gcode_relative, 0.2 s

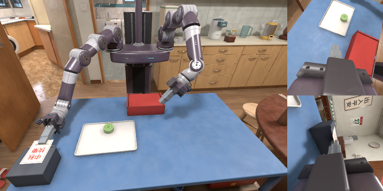R 708 -450 78, 100 -2 -8, 8 0 100, 0. L 575 66 157, 18 -69 -70, -97 -24 -2, 0. Base. Camera 1132 -89 566, -83 9 -55, 10 99 1

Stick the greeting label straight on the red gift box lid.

T1 G91 G1 X-10.1 Y1.5 Z23.1 A0.0 B0.0 C0.0 S2.6
T2 G91 G1 X0.2 Y-0.3 Z-0.1 A0.0 B0.0 C0.0 S4.4
